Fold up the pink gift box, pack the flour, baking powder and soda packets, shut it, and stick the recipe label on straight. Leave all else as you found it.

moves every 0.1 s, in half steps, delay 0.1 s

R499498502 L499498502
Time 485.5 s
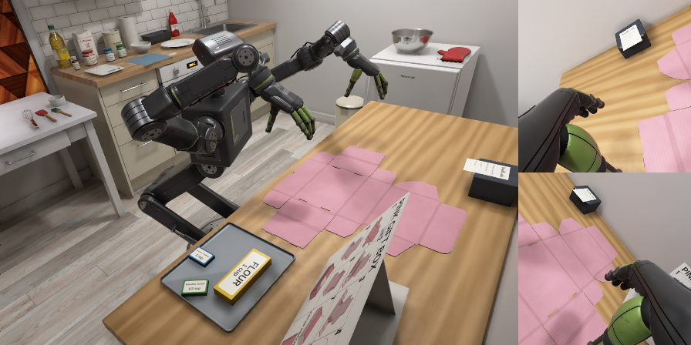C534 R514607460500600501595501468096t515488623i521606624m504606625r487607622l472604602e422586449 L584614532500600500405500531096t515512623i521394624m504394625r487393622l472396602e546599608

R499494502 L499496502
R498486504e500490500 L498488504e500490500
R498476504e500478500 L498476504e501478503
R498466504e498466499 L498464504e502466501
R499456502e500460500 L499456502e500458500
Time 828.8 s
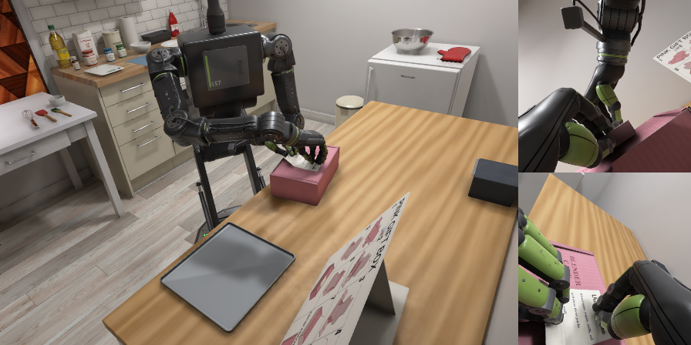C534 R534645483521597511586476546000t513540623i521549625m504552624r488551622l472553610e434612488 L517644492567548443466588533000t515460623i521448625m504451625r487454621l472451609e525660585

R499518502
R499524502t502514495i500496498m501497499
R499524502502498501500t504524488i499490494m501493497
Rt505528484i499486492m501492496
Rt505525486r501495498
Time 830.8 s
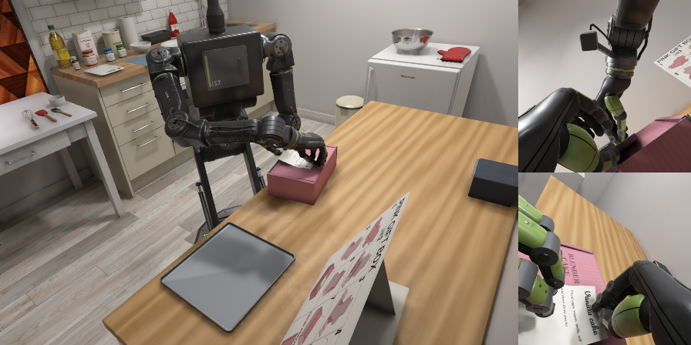C534 R534647484522597512585475547000t513548620i523547624m503552624r488550621l472553610e435614489 L511641496568547444466588533025t514476624i521437625m504437625r487436621l473434609e521661585

hold
Lt503497500
Lt503497500
Rt508523488i500486493m502490496 L500498500t503497500
L506498496t501498500
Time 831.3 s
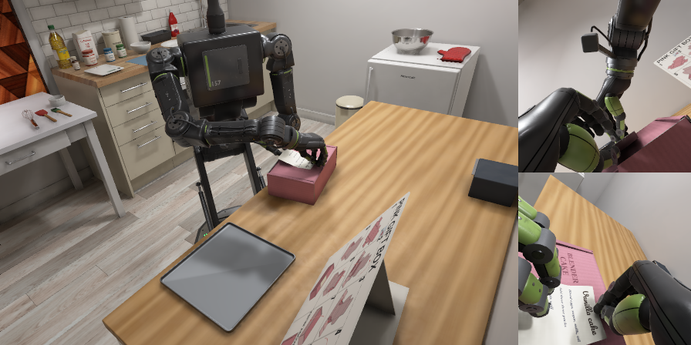C534 R534647483522597512585474546000t511550620i520546624m503554625r489548619l472553610e435614489 L510641496567547443466588533022t516473624i521437625m504436625r487436621l473434609e521661585

Rt507519490i500489495m501492497r499501501 L511498494t499497500
Rt505511494i501493497m501494498r499502501 L511498496t498498500
Rt504503498i502498500m500497499r499503501
Rt503494501i503503501m500499500r500502501
Ri501503501m500499501r500502501 L502500501
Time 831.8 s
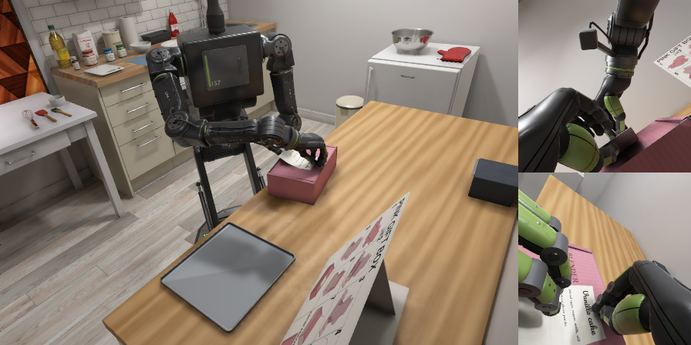C534 R534647483523597512585474546000t512549621i522546624m503554625r488550621l472553610e435614489 L512641495567548443466588533019t515470624i521437625m504436625r487436621l473434609e522661585

Rt501496501
R496514500t503505499i500499500m501497500r500499500
R496506500t504517493i499493497m501494498r500498499
R496492500t506526486i498488493m501491496r501496498
R496478500t506524487
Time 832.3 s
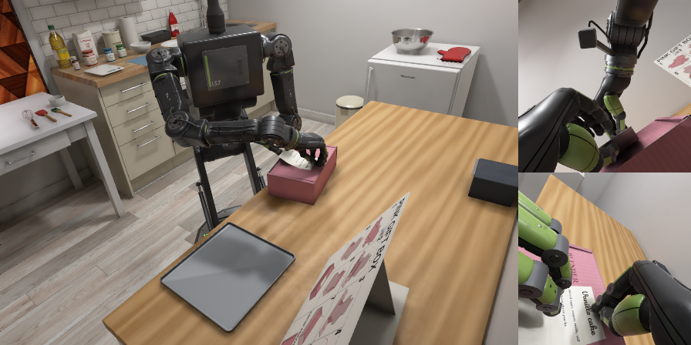C534 R534647483522597512585475547000t512550620i523545624m503554625r488550621l472553610e435613489 L512641495567548443466588533019t515470624i521437625m504436625r487436621l473434609e522661585

R493466497t506522488i498489494 L499494502
R481470487i502489495 L502488501
R470480478i502489495r500501500 L505480498
R466488474500502500500i501488494m503488494 L509476495
R466488472t508518491i502491496m502490496 L511476496
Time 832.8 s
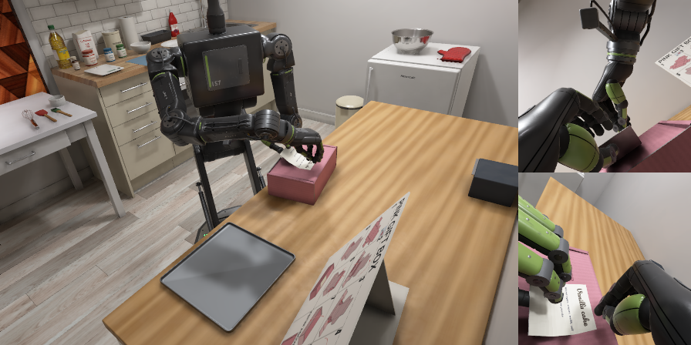C534 R529641480521597512585476546000t509551620i518545623m502555626r489548619l472553610e432611487 L514638494567548443466588533019t515470624i521437625m504436625r487436621l473434609e522660585

R466486474t506510495i502495498m502492497r499502501 L512478497
R466486474t503502499i502500501m501495498r499503501 L512478497
R467488475t502494502i502504502m501497499r499504502e478488490 L513478495
R469488476 L511480496
R482492486t501495501i501503501 L505488498
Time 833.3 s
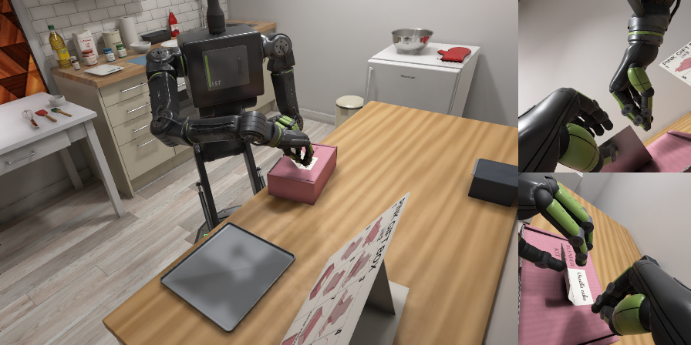C534 R521638472522597512586476546000t512549621i523547624m503555626r488552621l472553610e425610485 L517633492567548443466588533019t515470624i521437625m504436625r487436621l473434609e523660582

R493496497
Rt501496501i501503501
hold
Ri501503501
Rt500496501i501503501 L499498502
R501510507
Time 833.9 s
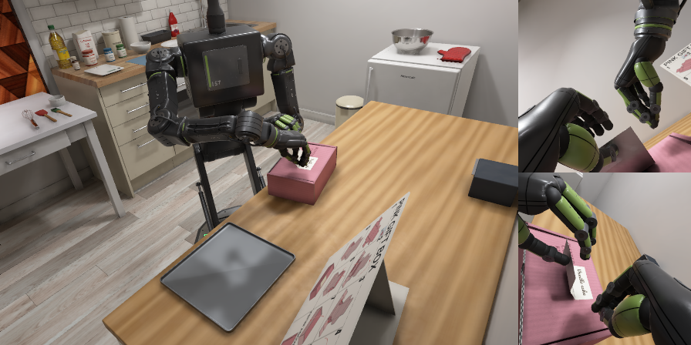C534 R519638471521597512586476546000t512548620i523547624m503554626r487552622l472553610e424609484 L518632492567548443466588533019t515470624i521437625m504436625r487436621l473434609e524660582

R504528515
R505538519
R503534519i501503501
R501528513
R499520506
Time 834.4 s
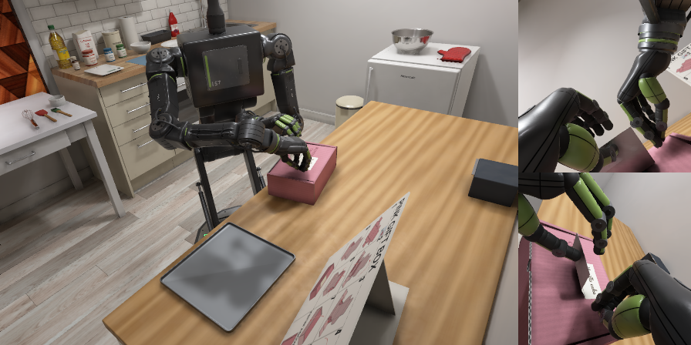C534 R520645474521597512586476546000t512546620i524549625m503553626r487552622l472553610e423613486 L518632492567548443466588533019t515470624i521437625m504436625r487436621l473434609e524660582

R498516504
R499516502
R497516501i500499500 L499496502
L500494500
L500492500
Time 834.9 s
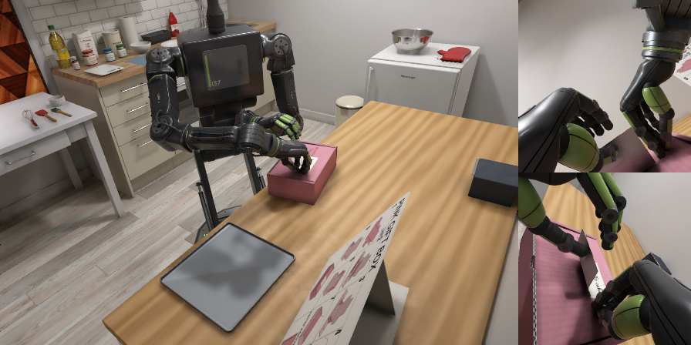C534 R520647474523597511585475546000t512546621i524550626m503552625r487552622l472553610e423615486 L517632492567548443466588533019t515470624i521437625m504436625r487436621l473434609e524660582

Ri499499500 L500490500
hold
Rt501511495i498493497m500497499r500498499 L501496503
Rt503522489i497487494m501494497r501497499
Rt505526487i497484493m501492497r501496498
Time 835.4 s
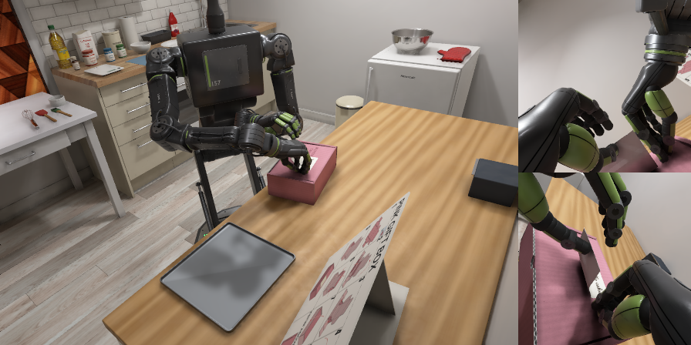C534 R520647474523597512585474546000t512546620i524549625m503552624r487552621l472553610e423615486 L517630492567548443466588533019t515470624i521437625m504436625r487436621l473434609e523660581

Ri495487494 L500498500
Rt503519490 L498504499
Ri500485493 L497512501
Rt507521489i502486493m502490496 L497520503e507500505
L493526506
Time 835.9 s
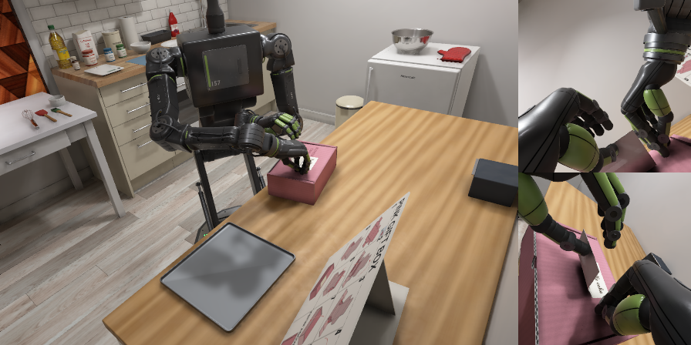C534 R520647475523597512585475546000t510552619i518547624m502554625r488548620l472553610e423615486 L517632492567547443466588533019t515470624i521437625m504436625r487436621l473434609e523660582

Rt505516491i501489494m502491497r500501501 L490526507
Rt503508495i501493497m502494498r500502501 L488526508
Rt502500499i503498500m502496500r499502501 L489522506
Rt503492502i505503502m502496500r499503501 L491518505
Rt500492502i502504502 L494512504
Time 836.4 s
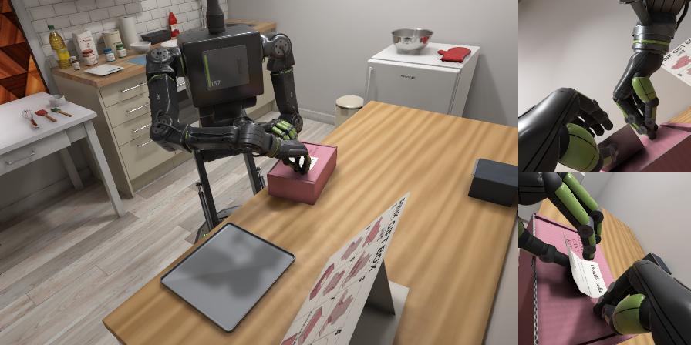C534 R520647474523597512585474546000t512553619i521545624m503555625r488550620l472553610e424615486 L515639494567547443466588533019t515470624i521437625m504436625r487436621l473434609e523660584

Ri502503501
Rt499494501i502503501m500499501
Ri502504501
Rt498494501 Lr500501500l500501500
R496516500 L499498502t500496500i500503500m500504500r500505500l500505500
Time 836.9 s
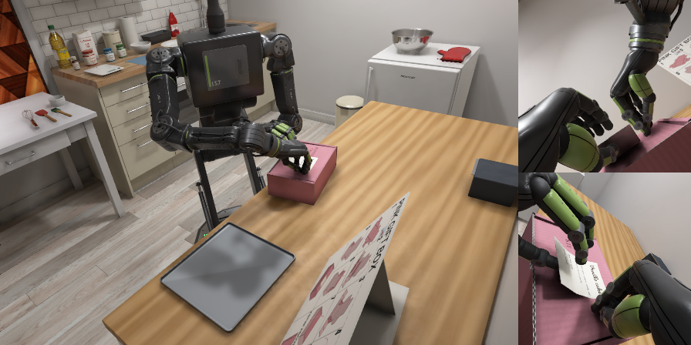C534 R520647475523597512585474546000t513550618i523546624m503554625r487552621l472553610e424615486 L514640494567547443466588533019t515470624i521437625m504436625r487436621l473434609e523660585

Ri502505502
Li500504500m500504500r500505500l500505500
Rt497494501 Lt500497500i500504500m500504500r500505500l500505500
Ri502505502m501499501 Lt500497500i500504500m500504500r500505500l500505500
Lt500497500i500504500m500504500r500505500l500505500
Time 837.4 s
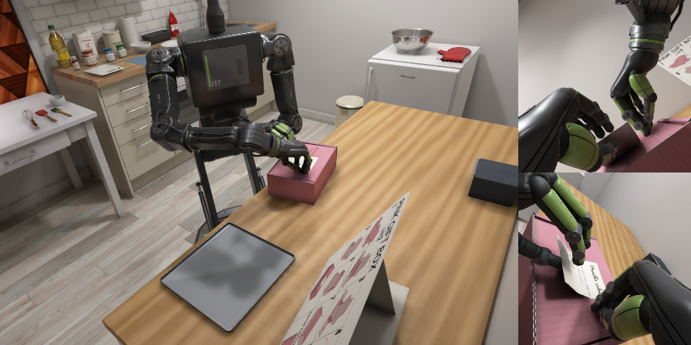C534 R520647475523597512585474546000t513548618i524546624m503554625r487552621l472553610e424615486 L514640494567548443466588533010t515466624i521441625m504441625r487442622l473440609e523660585

Lt500497500i500504500m500505500r500505500l500505500
Rt499505499i499497499m500496500r500499500 Lt500497500i500504500m500505500
Rt501517493i498490496m500493498r501498499 Lt500497500i500504500m500505500
Rt502526486i496483493m501490496r501497499 Lt500496500i500504500
Rt501517491i497491496m501493497 Li500501500
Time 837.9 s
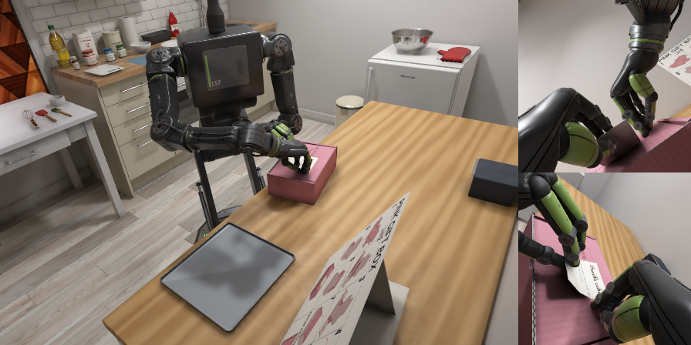C534 R521647475523597511585474546000t511547618i525547625m503553625r488551621l472553610e424615486 L514640494567548443466588533000t515462624i521446625m504448625r487449622l473447609e523660585

R496516500t500507496i500499499m501494498r500501500
Rt501499500i504504502m501496500r499502501 Lt500495498i499503498m500502499r500504500l500504500
Rt500494501i501508503m500497500 Lt501490496i499507497m501503498
Rr500502501 Lt501486495i499509497m501504498
Ri500503501r500501500 L503492499504500506500
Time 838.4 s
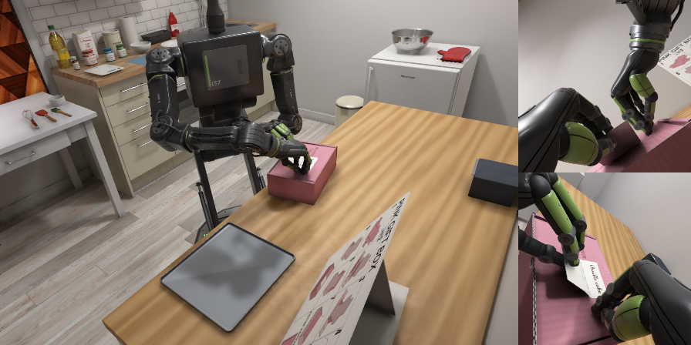C534 R520647474523597511585474546000t510547618i523546624m503554625r488551621l472553610e423615486 L514640494567548443466588533000t515461624i521447625m504449625r487452622l472450610e523660585

L509484495509500515500
Rt500498501 L514478493512500523500t501488495m500504498
L514476493513500525500
L514478493513500525500
Rt500499501 L516480494511500525500
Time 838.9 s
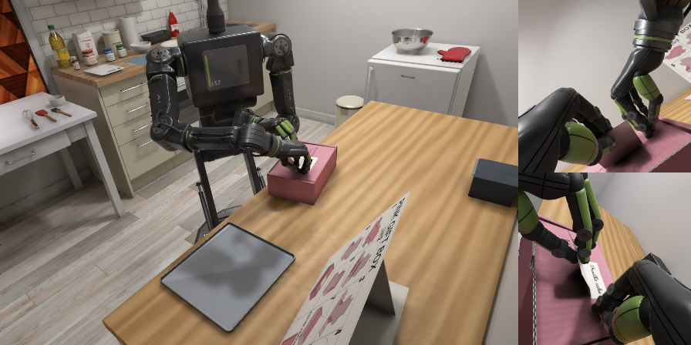C534 R520647475523597512585474546000t510545618i522547624m503554624r488552621l472553610e424615486 L516637493559562448453579540000t515460624i521448625m504450625r487453622l473451609e519660582

L513482495511500520500
Rm501498500 L508482497508500512500
Ri500502500 L503484499504500506500e496498483
L500488500
L499490502
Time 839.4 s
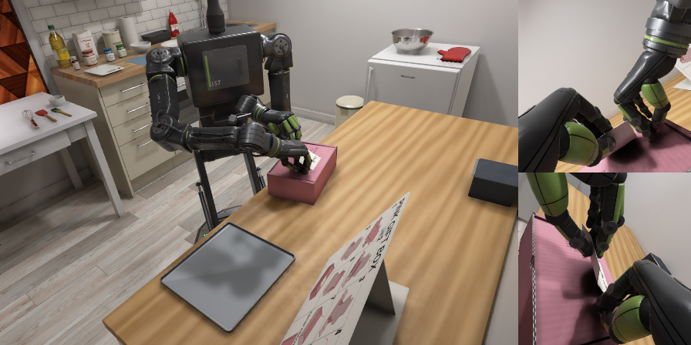C534 R520647474523597512585474546000t510545619i522547624m503554625r488552621l472553610e424615486 L518633492548574453442567546000t515460624i521448625m504450625r487453622l473451609e515660577

Ri500502501 L497490503
L497492503
hold
hold
R496514500 L500496500498500499500
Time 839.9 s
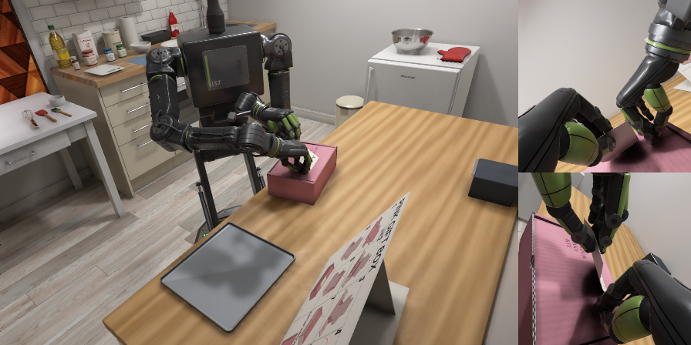C534 R520647474523597511585474546000t510545619i522547624m504554625r488552621l472553610e424615486 L518631492548574454442567546000t515460624i521448625m504450625r487453622l473451609e514660576

R494504499 L503488499489500491500
R493492497 L506480496482498481500
R490476489 L510482491482498477500
R488460482499500502500t500500501 L514488489486500477500
R489464484495496507500 L510500491489500480500
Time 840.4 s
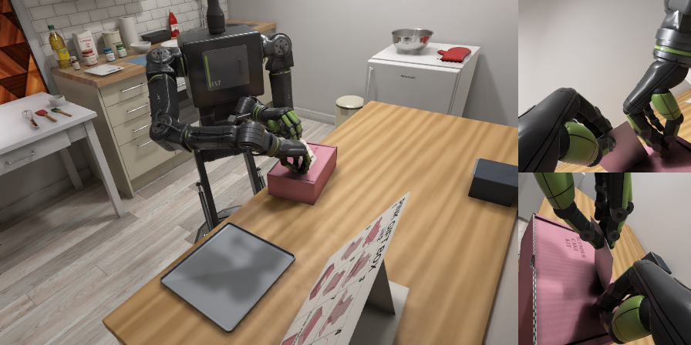C534 R519646473521597512585476546000t510545619i522547625m504553625r488552621l472553610e423614486 L520628490557563447450577539000t515460624i521448625m504450625r487453622l473451609e518660577

R495474491492492514500 L506512496493500486500
R498480495491490516500i499500500 L497518503497500492500
R496480494491488516500 L490518509
R494482493489488515500 L485520509499500502500
R496482494489490515500 L483522508500500504500
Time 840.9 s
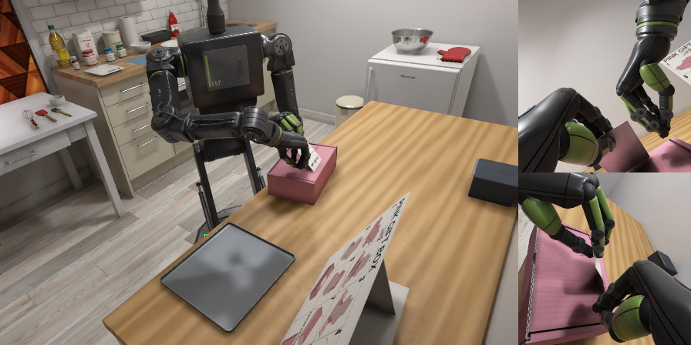C534 R517639469510599507584488553000t510545619i521548625m504554626r488552621l472553610e428605484 L521631489563553444459585534000t515460624i521448625m504450625r487453622l473451609e523660579

R501490503493494510500 L483524508502500505500e495502507
R506498511 L487524510503500503500
R507500514 L490526509504500506500
R507500514 L490526507505500509500
R507500514 L492524503
